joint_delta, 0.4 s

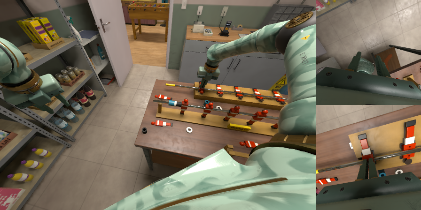R joints -60 131 22 69 146 -63 48, 502 -505 74, 1 0 -100, -57 -82 -1, 5. L joints 79 41 -60 106 125 -140 -51, 497 221 214, 19 6 -98, 32 -95 1, 42. Torso joints 370. Base. Head -23 50. Camera 122 -27 522, 59 -25 -77, -39 -92 0

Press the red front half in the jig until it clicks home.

R473505510480507504488503 L505493497490501497500501 T498 B500500500
